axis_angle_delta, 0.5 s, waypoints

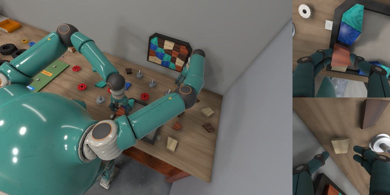R 654 -390 937, 11 11 -99, -91 42 -6, 56, tips 0 -37 145, 12 36 147, -12 36 147. L 280 -147 935, 0 -1 -100, 16 -99 1, 38, tips 0 27 145, 12 -25 146, -12 -29 147. Base. Camera -35 -387 1610, 55 18 -81, 41 -91 7

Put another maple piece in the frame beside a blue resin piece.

right position: 0.0 -0.5 -2.2; rotation: 0.71 0.03 -0.71 0.7; gripper: 5.0; thumb: 0.0 0.3 0.0; index: 0.0 -0.2 0.0; middle: 0.0 -0.2 0.0
left position: 0.6 -0.3 -1.1; rotation: -0.03 0.00 -1.00 0.5; gripper: 2.3; thumb: 0.0 -1.1 -0.3; index: 0.0 0.8 -0.2; middle: 0.0 1.0 -0.2
base: 0.0 0.0 0.0
